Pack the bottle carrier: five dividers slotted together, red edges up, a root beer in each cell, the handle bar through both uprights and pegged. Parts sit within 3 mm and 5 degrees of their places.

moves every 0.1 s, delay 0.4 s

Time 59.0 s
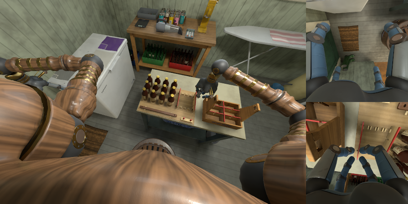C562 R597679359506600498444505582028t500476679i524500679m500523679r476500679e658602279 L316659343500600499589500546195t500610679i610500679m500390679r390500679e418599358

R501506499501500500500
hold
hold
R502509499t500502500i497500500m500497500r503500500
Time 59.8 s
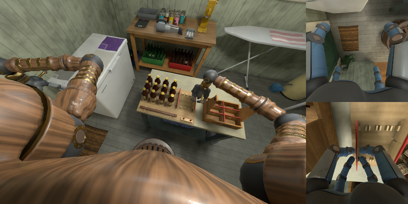C562 R596695360506600498449505586027t500476679i524500679m500523679r476500679e655610279 L316659343500600499589500546195t500610679i610500679m500390679r390500679e418599358

Rt500505500i494500499m500494499r506500499
Rt500505500i494500499m500494499r507500499
Rt500501500i499500500m499498499r502501499
Rt500505497i492499496m499491495r509501495
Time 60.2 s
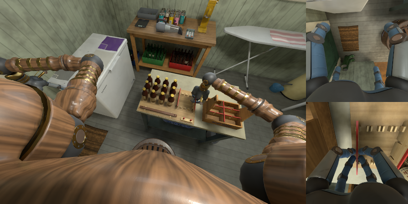C562 R596698360506600498449505586014t500483679i518500679m500517679r483500680e654612278 L316659343500600499589500546195t500610679i610500679m500390679r390500679e418599358

R501498499t500510493i485499490m499483490r516501490
R501489499t500514491i479499487m499479487r521501487
R501476499i481498488r519502488
R501463498i482498489m498481488e507483504
R501454498t500512493r518503489e508478506
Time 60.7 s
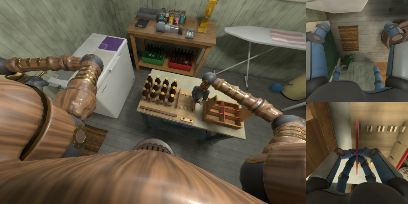C562 R596698360506600498449505586009t500485679i515501679m501514679r486499679e654612278 L316659343500600499589500546195t500610679i610500679m500390679r390500679e418599358

R504450497i482497489m497481488e509477504
R507450496e510476501
R512451494e511476497
R517451492e512476494
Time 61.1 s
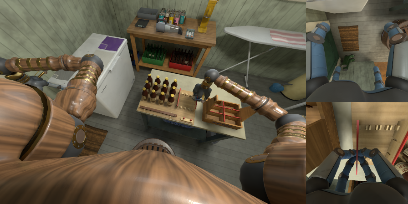C562 R596686360506600499449504586006t500487678i513501678m502512678r489498678e657605279 L316659343500600499589500546195t500610679i610500679m500390679r390500679e418599358

R518452491r518504489e512475493
R519453491e511475492
R521454491e511474490
R524457489i482496489r518505489e512473486
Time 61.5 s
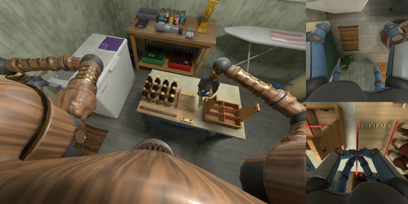C562 R600664358506600499449504586006t500487678i513501678m501512678r489498678e663594276 L316659343500600499589500546195t500610679i610500679m500390679r390500679e418599358

R531465486e514462480
R538476483e514466472
R543493481e511485466
R545508480500500501500e508502462
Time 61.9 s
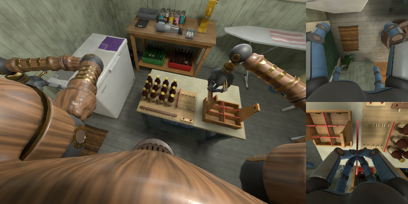C562 R609643354506600499449504586006t500487678i513501678m501512678r489498678e668582270 L316659343500600499589500546195t500610679i610500679m500390679r390500679e418599358

R544518480e505509464
R542523481i482495489m496481488r517506489e503511467
R540525482499500500500e501513472
R540526483e500512473
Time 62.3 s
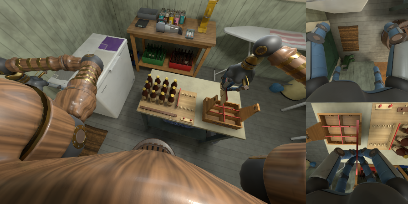C562 R626636347506600499449504586006t500487678i513501678m502512678r489498678e674574255 L316659343500600499589500546195t500610679i610500679m500390679r390500679e418599358

R539527482500500500500e499511474
R538527482e498512477
R535530484500501500500e497514482
R531535486i482494489m495481488r517507489e496516486
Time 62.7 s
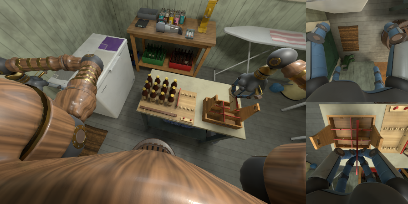C562 R644647340504600498449504586006t500487678i513501678m501512678r489498678e674580240 L316659343500600499589500546195t500610679i610500679m500390679r390500679e418599358

R523540489500500500500e496516491
R514541493
R506533497
R501522499
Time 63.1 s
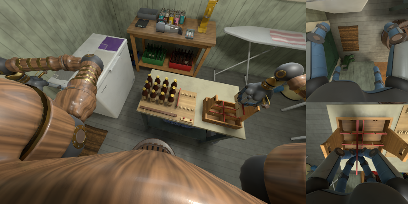C562 R661661333503600498449504586006t500487678i513501678m501512678r489498678e673586230 L316659344500600499589500546195t500610679i610500679m500390679r390500679e418599358

R499510499
hold
hold
Rt501512492i482493489r517508489
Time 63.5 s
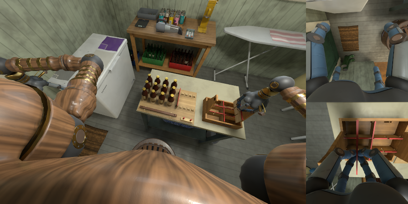C562 R667677331503600497449504586006t500487678i513501678m501512678r489498678e671593229 L316659344500600499589500546195t500610679i610500679m500390679r390500679e418599358

R499500500t501515491i478493486m495477485r521508486
R499505500502499500500t501523484i467493475m495466474r533507475
R498511500503499500500t501525482i464493472m495463470r535507472
R499512499t501525482
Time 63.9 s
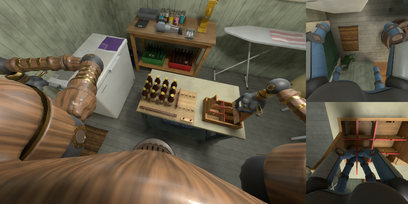C562 R667679331503600498449504586006t500487678i513501678m501512678r489498678e671593229 L316659344500600499589500546195t500610679i610500679m500390679r390500679e418599358

R500509499t501525482i465493472
R500506499t501525482
R499504499501500499500
hold
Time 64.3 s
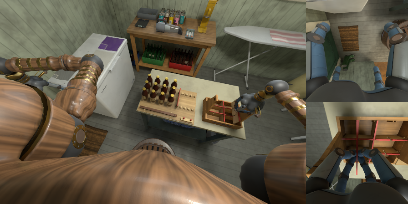C562 R666682331503600500448502586004t500488677i512501677m502511678r489498677e670596228 L316659344500600499589500546195t500610679i610500679m500390679r390500679e418599358

hold
hold
R500501499
R500503500t501525483i465492472m494464471r535509473
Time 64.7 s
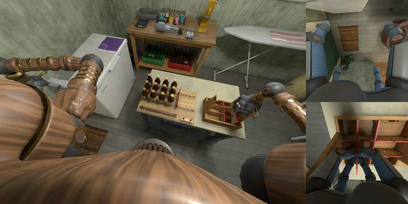C562 R667685331504600501448501586004t500488677i512501677m502511678r489498677e669597227 L316659344500600499589500546195t500610679i610500679m500390679r390500679e418599358

R500505500t501525483
R499505499t501524483
R499503499t501524482
R500501499
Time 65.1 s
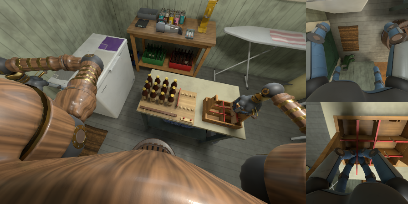C562 R667686331504600501448501586004t500488677i512501677m502511678r489498677e669598228 L316659344500600499589500546195t500610679i610500679m500390679r390500679e418599358

hold
hold
Rt501524483i465491472m493464471
Rt501524483
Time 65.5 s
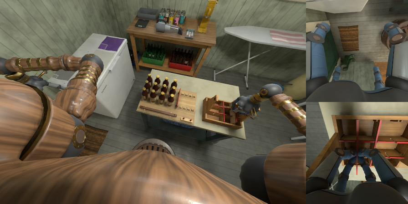C562 R666688331504600501448501586004t500488677i512501677m502511678r489499677e669599228 L316659344500600499589500546195t500610679i610500679m500390679r390500679e418599358

R500500499t501524482r534510472
R500506499t501524482e500501504
R500513499t501524482e499504505
R500517499t501524483e497508505
R500518499t501524483r534510473e496510504
R500517499t501524483e497509504
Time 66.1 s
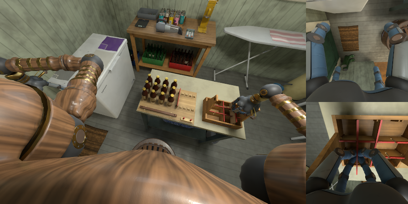C562 R667689331504600501448501586004t500488677i512501677m502511678r489499677e669599228 L316659344500600499589500546195t500610679i610500679m500390679r390500679e418599358

R500513499t501524482i465490471
R500506499t501524482m492463470
Rt502524483
Rt502524483r534511473
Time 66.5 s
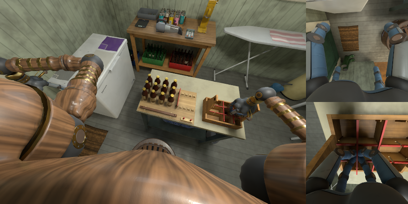C562 R667697331504600501449501586004t500488677i512501677m502512678r489499677e668603229 L316659344500600499589500546195t500610679i610500679m500390679r390500679e418599358

Rt502524483
Rt501519488i472497481m494471479r527504481
Rt500507496i490497494m498489494r510503494
Rt500499500i501500500m500501500r499500500
hold
Rt500499499i501500499m499501499r499500499
Rt500498499i501499499m499501499r498501499
Rt500494500i505499500m499506500r493501500
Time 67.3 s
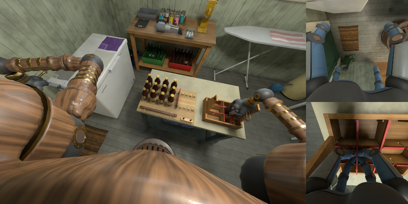C562 R667698331504600501448501586007t500487678i513502678m502513678r488498678e667603229 L316659344500600499589500546195t500610679i610500679m500390679r390500679e418599358

Rt500490501i507499501m499509501r489502501
Ri509498501m498511501r490502501
Rt500497501i510498503m498511502r495501501
Ri510497503m497510502r496501502
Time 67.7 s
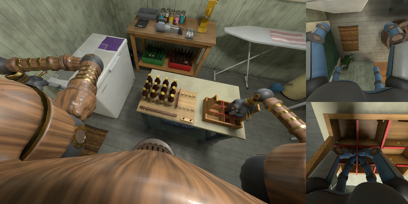C562 R667699331504600501448501586013t500483677i516502677m502515678r485498677e667603229 L316659344500600499589500546195t500610679i610500679m500390679r390500679e418599358

Ri510497504m497509503r496501502
Ri510497504
R499501500i510497504
R499499500i510496504m497508504r496502502
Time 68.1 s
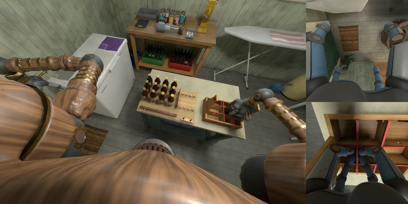C562 R667698331504600501449501586026t500476678i521501677m501522677r477499678e668603229 L316659344500600499589500546195t500610679i610500679m500390679r390500679e418599358

R499490499i511496504m496508504
R498478499i510496504m496508504
R498463499m498503502r501500500
R498452499i496501499m501496499r502499499e508476499
R498448498i493502498m502494498e509472500
R496448499e508474501
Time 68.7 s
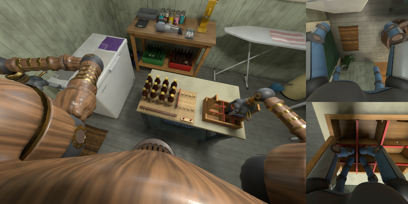C562 R667695331504600501449501586032t500476679i529498680m498528680r474501680e668601228 L316659344500600499589500546195t500610679i610500679m500390679r390500679e418599358

R490450502500500501500m501497499e507476505
R483454505i498501499
R472461510500500502500
R462469514
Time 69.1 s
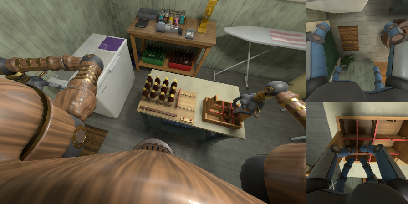C562 R666675331505600501448501586030t500476679i527499680m499526680r476500679e672590226 L316659344500600499589500546195t500610679i610500679m500390679r390500679e418599358

R458474516499500502500
R457476516e502492531
R455481517500500502500e500495534
R453488517500500503500e498499536
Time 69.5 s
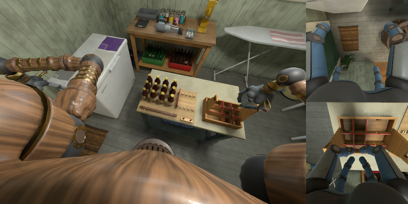C562 R656656334503600502449500586028t500476679i524500679m500524679r476500679e673584232 L316659344500600499589500546195t500610679i610500679m500390679r390500679e418599358

R452495517500500503500e496503537
R452499518e494506539
R452503518501500502500e492509538
R453506518501500503500e490510538
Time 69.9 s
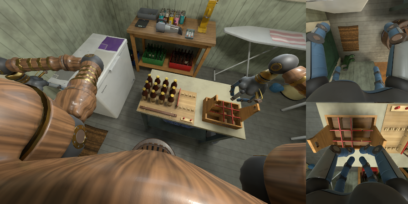C562 R637647342501600501449499586028t500476679i524500679m500524679r476500679e674581245 L316659344500600499589500546195t500610679i610500679m500390679r390500679e418599358

R454511517e489512536
R456517516500500502500e486516536
R458522515501500502500e484519533
R460526515501500502500e483520530
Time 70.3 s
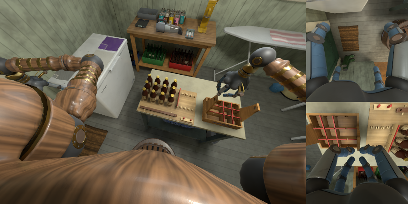C562 R615647350498600502449498586028t500476679i524500679m500524679r476500679e670584262 L316659343500600499589500546195t500610679i610500679m500390679r390500679e418599358

R461529514501500502500e481521529
R462529514501500502500e480521528
R462529513501500502500e479521527
R462529514501500502500e477521526
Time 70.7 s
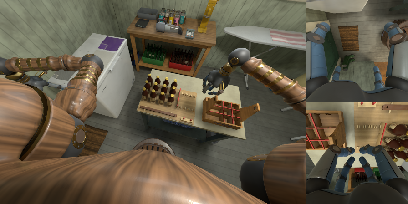C562 R596656357496600502449497586028t500476679i524500679m500524679r476500679e663592276 L316659343500600499589500546195t500610679i610500679m500390679r390500679e418599358

R463531513501499502500e476521524
R466533513501500502500e476521521
R473537510e478523515
R480539507502500501500e481522509
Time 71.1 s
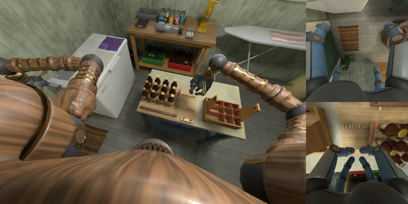C562 R578669364493600502449495586028t500476679i524500679m500524679r476500679e654601288 L316659343500600499589500546195t500610679i610500679m500390679r390500679e418599358

R489533503e487517504
R496522500
R500510499
hold
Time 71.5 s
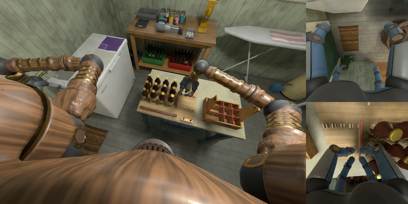C562 R564685369491600501449494586028t500476679i524500679m500524679r476500679e644610295 L317659343500600499589500546195t500610679i610500679m500390679r390500679e419599357

hold
hold
hold
hold
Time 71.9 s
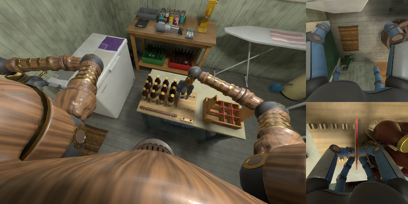C562 R561693370491600503449493586028t500476679i524500679m500524679r476500679e642613295 L316659343500600499589500546195t500610679i610500679m500390679r390500679e419599358

R502500499
hold
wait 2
R500509499t500504501i495500500m500494500r505500500
R499518499499500501500
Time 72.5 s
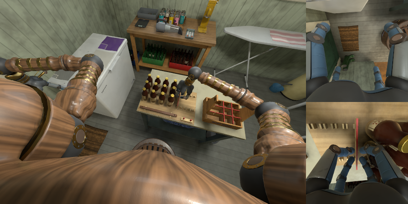C562 R562693370491600503449493586028t500477679i524500679m500524679r476500679e643613295 L316659343500600499589500546195t500610679i610500679m500390679r390500679e419599358

R500513499t500505500i494500500m500494500r506500500
Rt500506499i494500499m500494499r506500499
R501499499t500506500i494500500m500494500r506500500
Rt500505500i494500500m500494500r506500500
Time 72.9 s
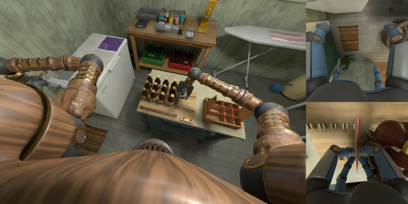C562 R561698370490600502449493586021t500479679i521500679m500520680r479500679e641615295 L316659343500600499589500546195t500610679i610500679m500390679r390500679e419599358

Rt500499500i499500500m500499499r503500500
Rt500505496i492499495m500491494r508500495
Rt500511493i485499490m499484489r514501490
R501498499t500515491i480499487m499479487r519501487
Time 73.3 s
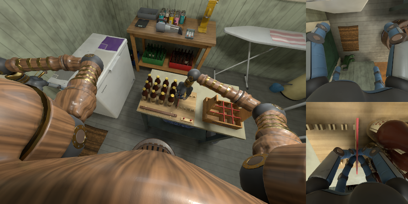C562 R561699370490599502449493586011t500485680i516500680m500516680r484500680e641616294 L316659343500600499589500546195t500610679i610500679m500390679r390500679e419599358

R501487499r517502489
R500475499t500512493i482497489m497482489r515503491
R501462498e507481507
R503452497
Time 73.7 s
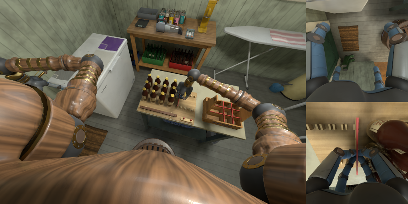C562 R561698370490599502449493586006t500487678i513501678m501513678r488498677e641616294 L316659343500600499589500546195t500610679i610500679m500390679r390500679e419599357

R511450495500500500500
R520454490
R530459486e521478485
R537465484i482496488r515504490e524478479
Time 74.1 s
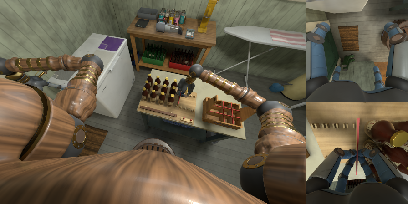C562 R562683370490599502449493586006t500487677i513501678m501512677r488498677e645608296 L316659343500600499589500546195t500610679i610500679m500390679r390500679e419599357

R540467483
R540468482
R540468482i482495489m496482489r515505491
R540469482e518480473
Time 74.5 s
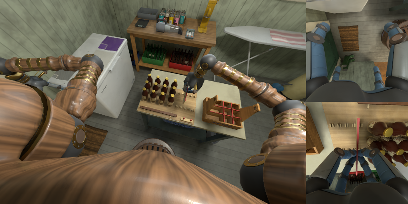C562 R574664365490599503450492586006t500487677i513501678m501512677r488498677e655599289 L317659343500600499589500546195t500610679i610500679m500390679r390500679e419599358

R540468482e517479472
R540469482e515481472
R542471482t501512493i482494489r515506491e514483470
R543474482e512485470
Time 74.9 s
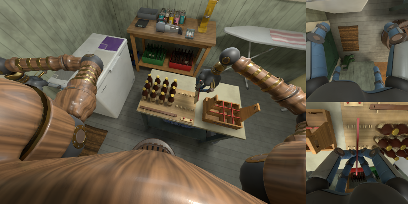C562 R591650358490599503449492586006t500487677i513501677m501512677r488498677e664591275 L316659343500600499589500546195t500610679i610500679m500390679r390500679e418599358

R545481480e510488468
R546491479e508493465
R545506480499500499500t501512493i482493489m495482490r515507491
R542519482498500497500
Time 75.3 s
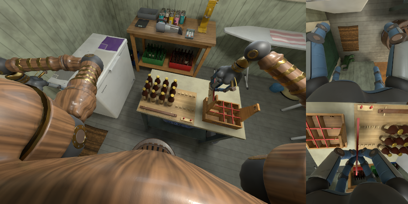C562 R609638351490599503449492586006t500487677i513501677m501512677r488499677e671584260 L316659343500600499589500546195t500610679i610500679m500390679r390500679e418599358

R531534487498500497500
R520544492e496517491
R510550496499500498500
R504551497t501512493i482492488r515508491
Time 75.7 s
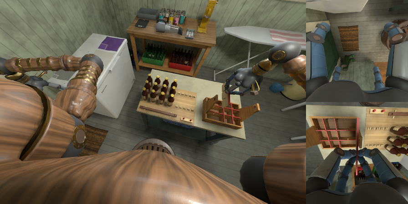C562 R629640343491600501449494586006t500487677i513501678m501512678r488499677e673584245 L316659343500600499589500546195t500610679i610500679m500390679r390500679e418599358

R500550498
R499547499e493522501
R499537499e495515502
R499523499t501512493i482492488m494483489
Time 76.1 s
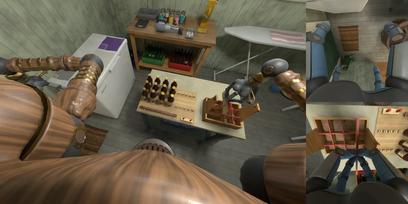C562 R635661340493600499449497586005t500487678i513501678m501512678r488499677e671594241 L316659343500600499589500546195t500610679i610500679m500390679r390500679e418599358

R499510499
hold
R500499499
hold
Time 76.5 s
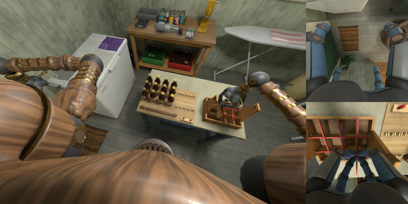C562 R635678340493600499449497586006t500487678i513501677m501512678r488499677e668601240 L316659343500600499589500546195t500610679i610500679m500390679r390500679e418599358

Rt501512493i482491488m493483489r515509491
Rt501512493i482490488
Rt501513492
R499499499t501513492
Rt501513492r515510490
Rt501513492
Rt501513492i482490488
